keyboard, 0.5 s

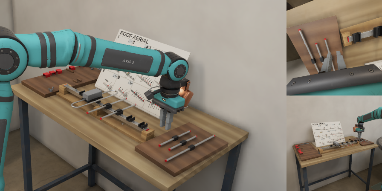R 132 648 1156, 0 100 0, -69 0 72, 16. Camera 731, 3 42 91, 100 -8 0

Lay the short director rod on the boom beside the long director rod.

> d11 f20 s6
